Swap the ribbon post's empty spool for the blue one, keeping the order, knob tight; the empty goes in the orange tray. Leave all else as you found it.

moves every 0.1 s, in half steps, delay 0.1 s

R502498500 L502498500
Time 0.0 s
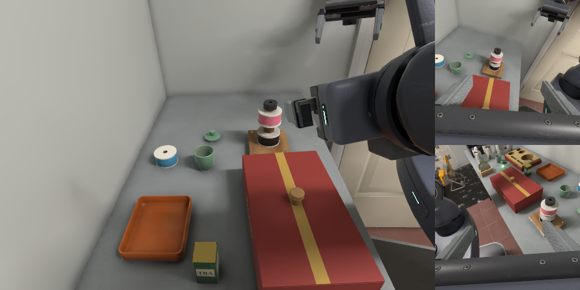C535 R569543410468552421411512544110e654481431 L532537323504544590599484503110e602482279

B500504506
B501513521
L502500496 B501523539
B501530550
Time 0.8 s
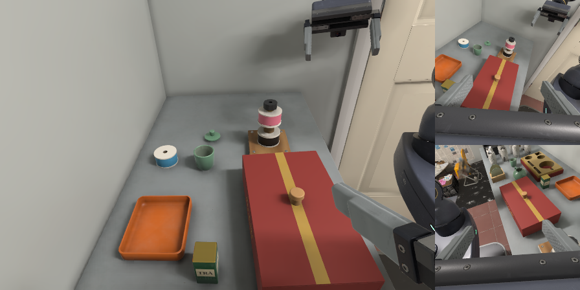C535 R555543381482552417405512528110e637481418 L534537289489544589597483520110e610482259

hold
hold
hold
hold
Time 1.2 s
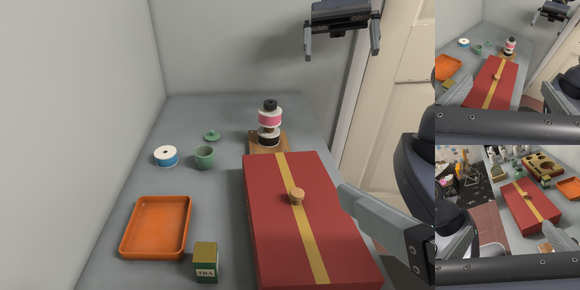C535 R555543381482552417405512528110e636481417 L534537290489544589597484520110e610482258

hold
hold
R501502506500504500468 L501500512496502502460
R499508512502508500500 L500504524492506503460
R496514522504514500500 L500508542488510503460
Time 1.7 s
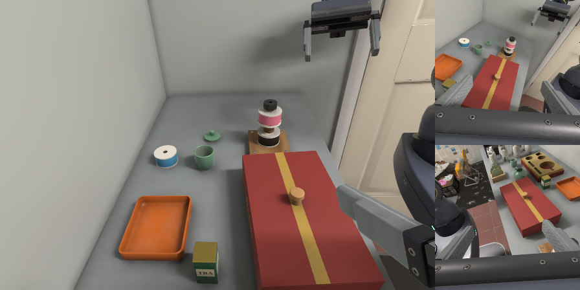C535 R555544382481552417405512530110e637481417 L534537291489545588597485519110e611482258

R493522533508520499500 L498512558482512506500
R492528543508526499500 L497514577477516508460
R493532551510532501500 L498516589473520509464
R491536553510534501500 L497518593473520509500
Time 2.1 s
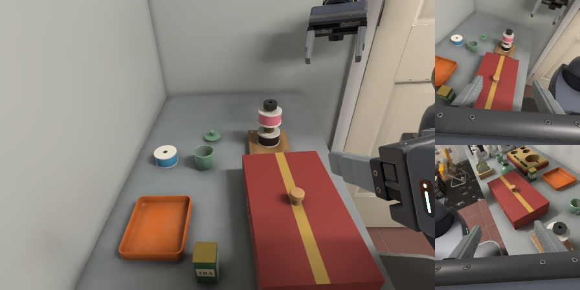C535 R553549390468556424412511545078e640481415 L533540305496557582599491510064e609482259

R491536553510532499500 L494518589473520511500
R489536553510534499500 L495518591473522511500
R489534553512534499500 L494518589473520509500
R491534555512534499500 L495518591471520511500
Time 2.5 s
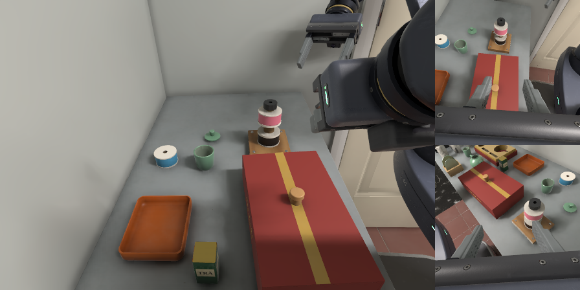C535 R551556400453561436424507564078e642481414 L532543322503571570600498497050e603483260

R493532553510532499500 L492516589473520511500
R494528547508528499500 L494516587473520509500
R496526541508524499500 L492518587473520511500
R497516528506516499500 L492516587473520511500
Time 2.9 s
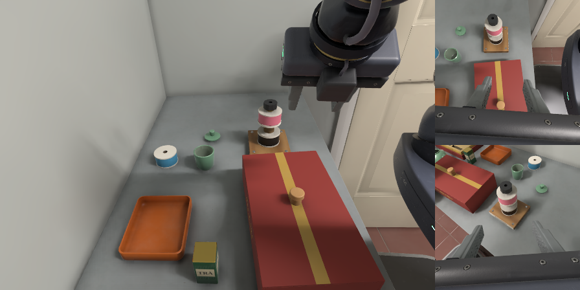C535 R549563411440565454441503581078e643480412 L530548342507585553598503482050e590484268

R500510516504510500500 L494516589473520511500
R501504506502506500500 L492516587473520511500
L492514585473520511500
L492514587471522509500
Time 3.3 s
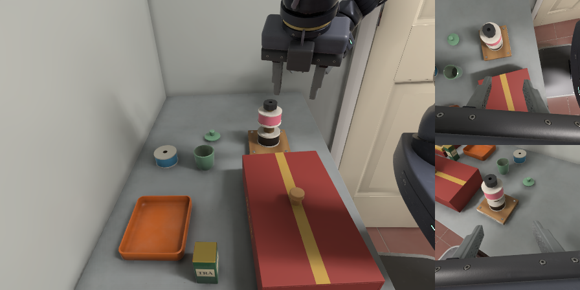C535 R548566416437567462449500586078e643480412 L528552363507595531593505464050e575489291

L490514587473520509500
L490516587473520511500
L492518581475520510500
L494532563481516508500
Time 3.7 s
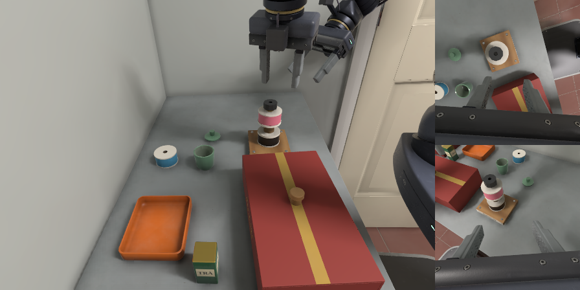C535 R548566416437567462449500586078e643480412 L525555383503600509586502449050e569499317

L494546543486510505500
L496540520
R502498498 L501528506498502502500
L502512498
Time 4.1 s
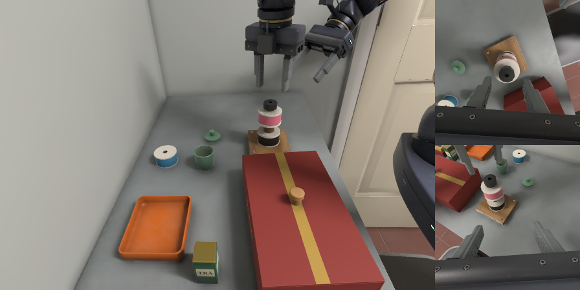C535 R548566416437567462448500586078e643480412 L524563391501600500583499444050e568505326

hold
hold
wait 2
L502498496
R504496496
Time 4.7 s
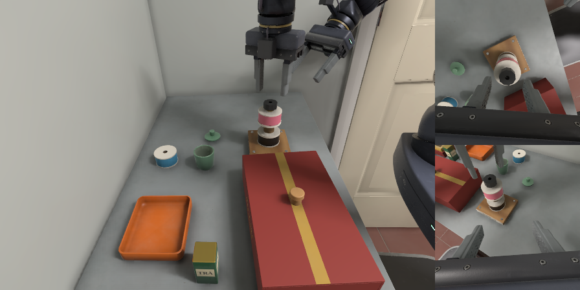C535 R548566416437567462448500586078e643480412 L524565391500600500583500444050e568505326

hold
L504496498
hold
L502498498
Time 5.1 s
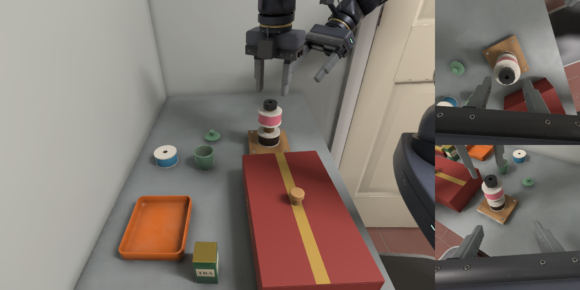C535 R549566415437567462448500586078e644480412 L524565391500600500583500444050e568504325

L502500498500524500500
L502500498500568500500
L502500498502598500500
L502502498502606500500e481510486
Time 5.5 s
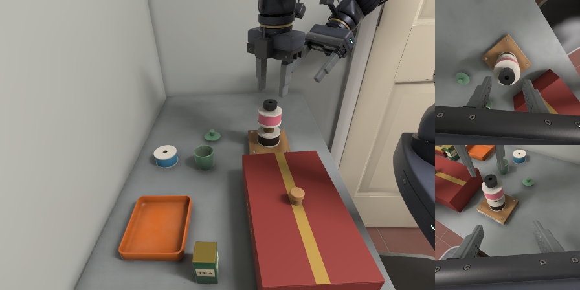C535 R549566415437567462448500586078e644480412 L524565391500600500551500414050e567505324

L500502496500608500500
L502502498500608500500
L502500498500608500500
L502500498500608500500
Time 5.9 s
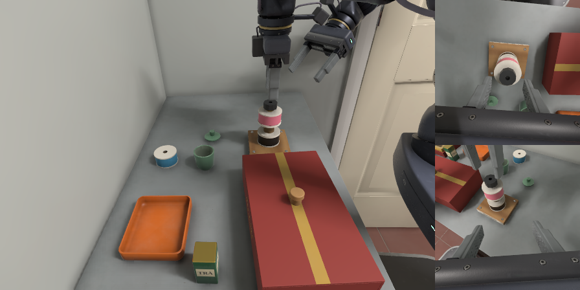C535 R548566415437567462448500586078e644480412 L524565391500600500483500401050e564507323

L502500498500608500500
L502500498500610500500
L502500498500608500500e483514492
L502502498502608500500
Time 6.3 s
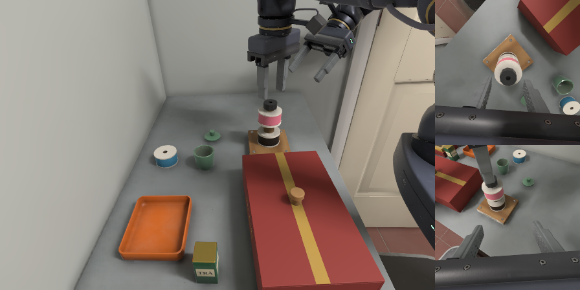C535 R549566415437567462448500586078e644480412 L524566391500600500417500444050e561508321

L502502498502610500500
L502502498500610502500
L502500498500610502500
L502500498500608500500
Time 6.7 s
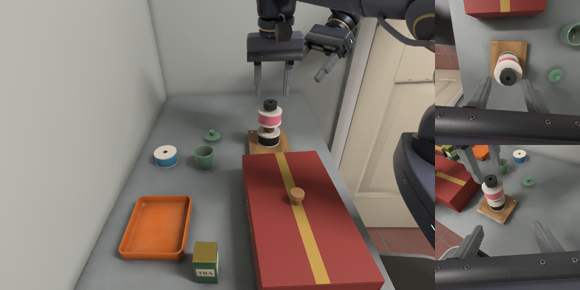C535 R549566415437567462448500586078e644480412 L524566391500600500405500532050e558511319

L502500498500608500500
L502502498500608500500e485518495
L502502498500608500500
L500502498500610500500
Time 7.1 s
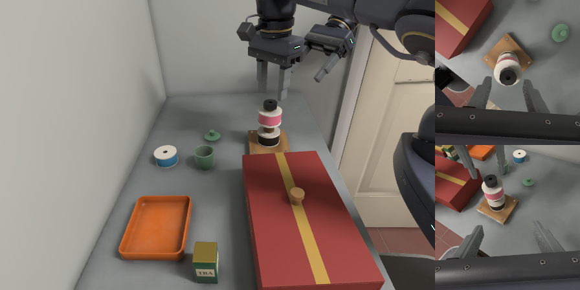C535 R549566415437567462448500586078e644480412 L524567391500600500449500586050e556513319

L502498498502608500500
L502500498500608500500
L502504498500584500500
L502510498500542500500
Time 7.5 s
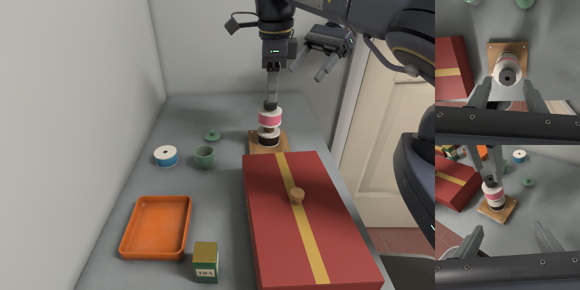C535 R549566415437567462448500586078e644480412 L524568391500600500530500595050e554517318

L502518498
L502530498
L502530498
L502522498
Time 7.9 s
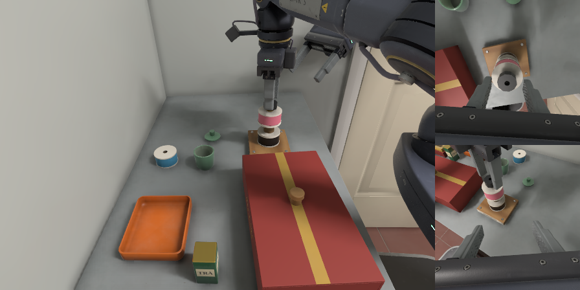C535 R549566415437567462448500586078e644480412 L524573391500600500534500594050e553518318

L502512498
Le496508496
hold
hold
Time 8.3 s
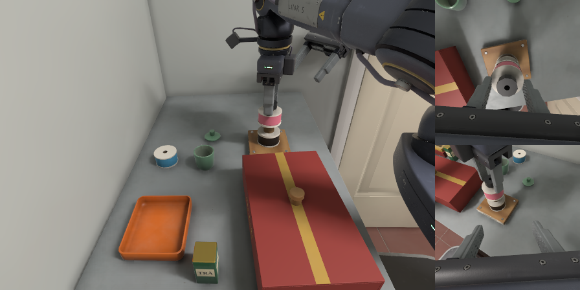C535 R549566415437567462448500586078e644480412 L524575391500600500534500594050e552519317

L502498498500502500460
L502498498500502500460
L502500498500500500460
hold
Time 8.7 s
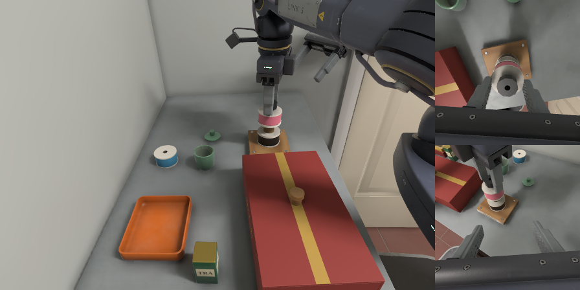C535 R549566415437567462448500586078e644480412 L524575390500600500535500594050e551519317

L502498498502500500460
L502498498502500500468
hold
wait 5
L502498500500454500500
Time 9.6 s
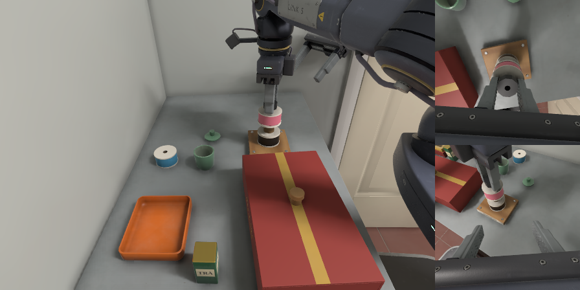C535 R549566415437567462448500586078e644480412 L524575390500600500535500594030e551519317

L502498500500406500500
L502498500500388502500
L502498500500388502500e509490505
L500498500500388500500
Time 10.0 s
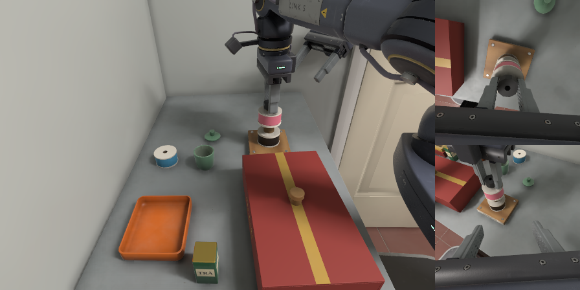C535 R549566415437567462448500586078e644480412 L524575391500600500481500598030e553517318

L500498500500388500500
L500498500500388502500
L500498500500386500500
L498498500500388500500
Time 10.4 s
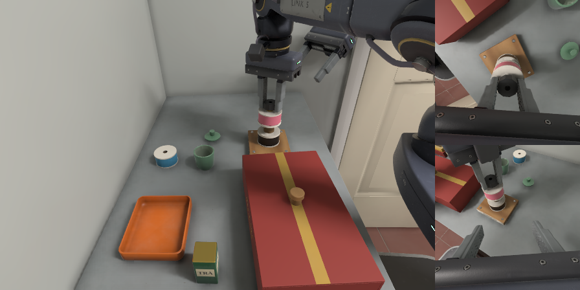C535 R549566415437567462448500586078e644481412 L524575391500600500414500551030e555514319

L498498500500386500500e509492509
L498498500500388500500
L498496498500388500500
L498496498500388500500
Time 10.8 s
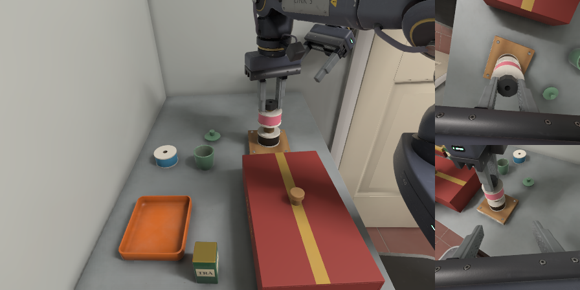C535 R549566415437567462448500586078e644480412 L524575391500600501408500461030e559511320

L498496498498388500500
L498496498500388500500e509494509
L498496498500388500500
L498496496500388500500
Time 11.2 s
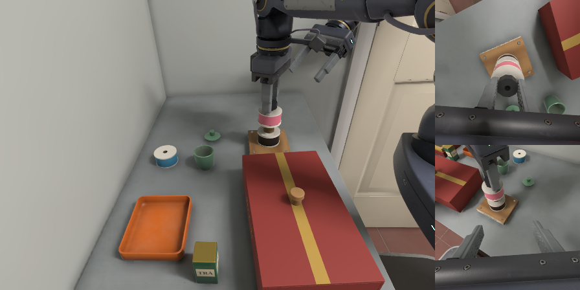C535 R549566415437567462448500586078e644480412 L524575391500600500467500406030e562509322

L498496496500386500500
L498496496500388500500
L500496496500388500500
L500496496500388500500
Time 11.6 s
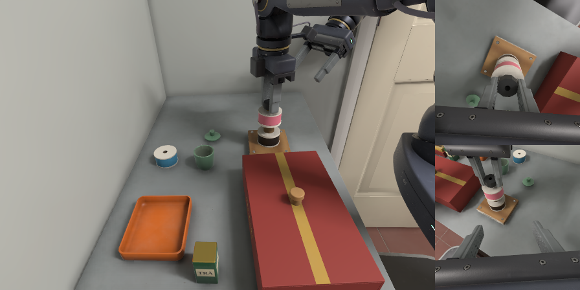C535 R549566415437567462448500586078e644480412 L524575390500600500549500413030e566506324

L500496496500396500510
L500496496500432500500
hold
Le492506499
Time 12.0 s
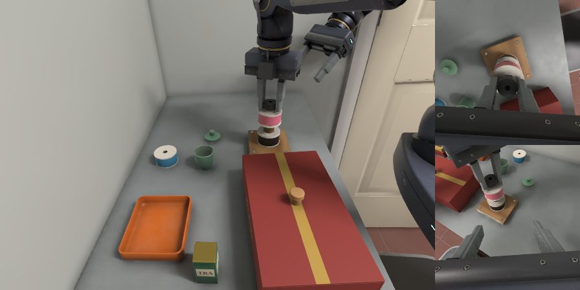C535 R548566416437567462448500586078e644480412 L523575390499600500590501456040e568505326

L502500498500508500500
L502500498500546500500
L502498498500588500500
L502498498500610500500
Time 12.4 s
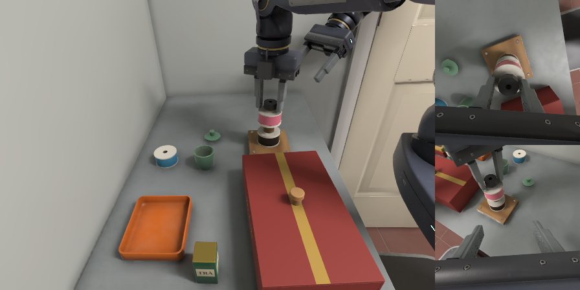C535 R549566415437567462448500586078e644481412 L524575390500600500577500436040e566506324

L502500498500612500500
L502500498500612500500
L502498498500612500500
L502498498500610500500
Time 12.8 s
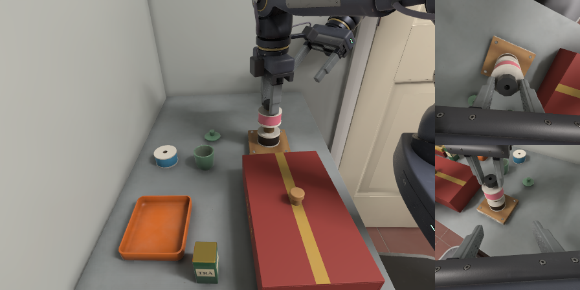C535 R548566415437567462448500586078e644481412 L524575390500600500504500400040e563508322

L502498498500612500500e481514490
L502498498500614500500
L502498498500612500500
L502500500500612500500
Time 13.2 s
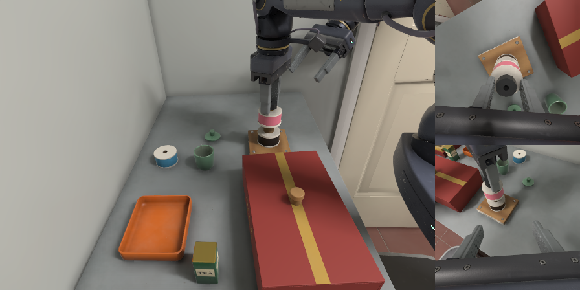C535 R548566415437567462448500586078e644480412 L524575390500600500428500430040e559510320

L502498500500610500500
L502498498500612500500
L502498498502612500500e483516490
L502500498502610500500
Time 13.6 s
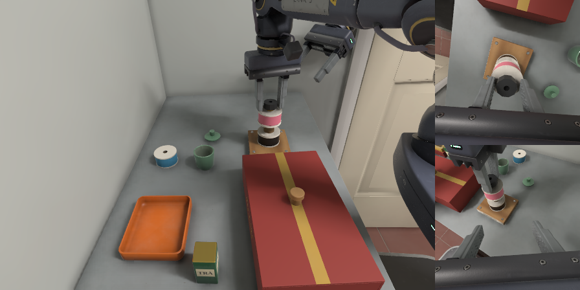C535 R549566415437567462448500586078e644480412 L524575390500600500400500496040e557512320

L502500498500612500500
L502498498500612502500
L502498500500614502500
L502498498500612500500
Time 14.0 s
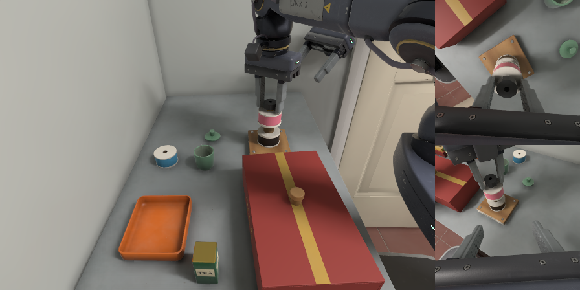C535 R549566415437567462448500586078e644480412 L524575390500600500430500571040e554515318

L502498498500612500500e485520495
L502498498500612500500
L502500498500610500500
L502498498500610500500
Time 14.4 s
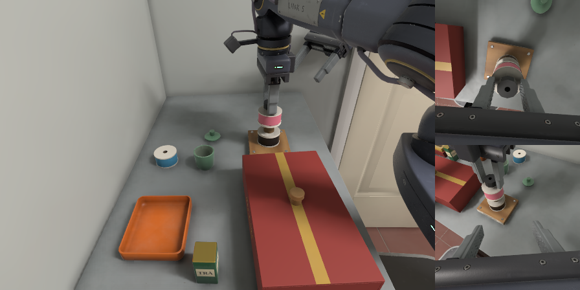C535 R548566415437567462448500586078e644481412 L524575390500600500516500599040e552519317

L502498498500604500500
L502498500502566500500
hold
L502498498500504500500
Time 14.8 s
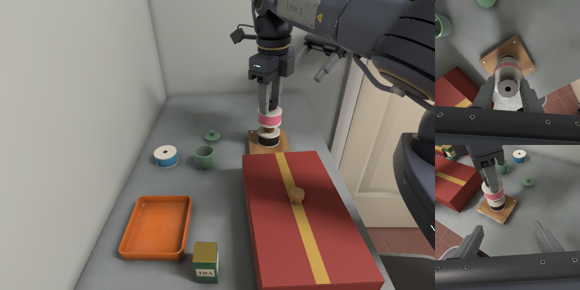C535 R549566415437567462448500586078e644481412 L524575391500600500569500572040e551520317

L502498498500500500460
hold
hold
hold
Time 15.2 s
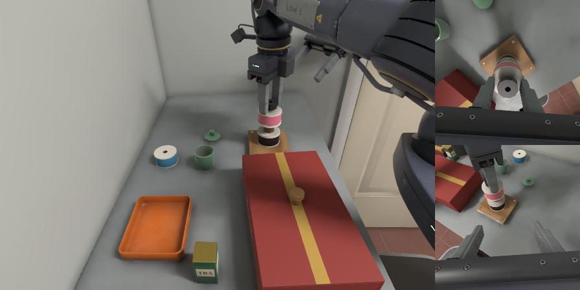C535 R549566415437567462448500586078e644481412 L524575391500600500570500572031e551520317

hold
hold
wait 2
L502498498500454500500
L502498498500408500500e504494502
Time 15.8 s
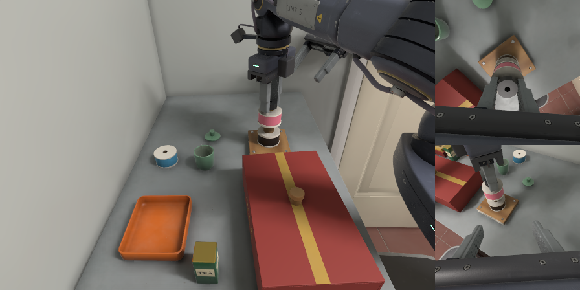C535 R549566415437567462448500586078e644481412 L524575391500600500560500580030e551520317

L502498498500388500500
L502498498500386500500
L502498498500386500500
L502498498500388500500
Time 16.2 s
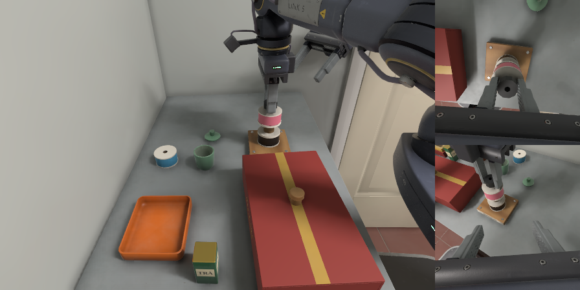C535 R549566415437567462448500586078e644480412 L524575390500600500481500598030e553517317

L502498498500388500500e507492505
L502498500500386500500
L502498500500388500500
L502498500500386500500
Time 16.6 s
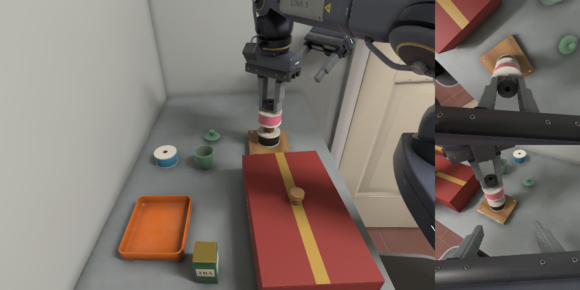C535 R549566415437567462448500586078e644480412 L524575390500600500420500560030e554515318

L502498500500390500500
L500498500500390500500
L500498500500388500500e509494509
L500498500500386500500
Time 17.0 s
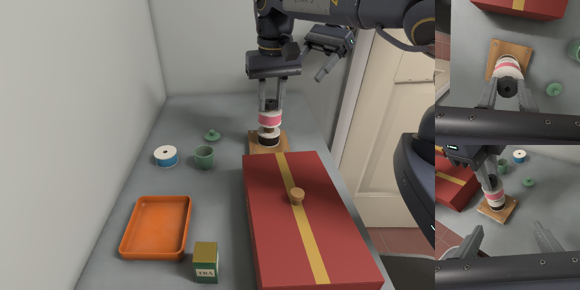C535 R549566415437567462448500586078e644480412 L524575390500600500404500471030e558511320

L500498500500388500500
L498498500500386500500
L498498500500388500500
L498498500500386500500
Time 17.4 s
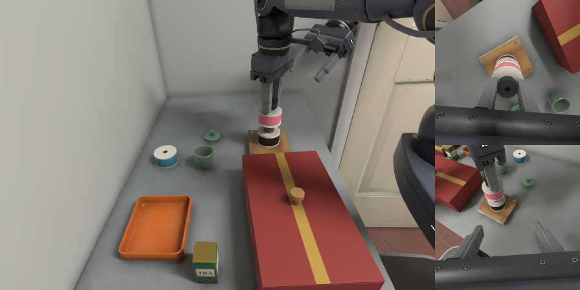C535 R549566415437567462448500586078e644481412 L524575390500600500458500409030e561509322

L498498500502388500500
L498498498500390502500e511492507
L498498498500390500500
L498498498500386500500
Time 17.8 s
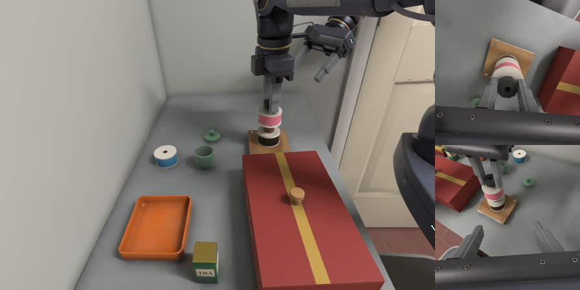C535 R549566416437567462448500586078e644480412 L524575391500600500528500404030e564507323

L498498498500386502500
L498498498500396502510
L498498496500434502509
hold
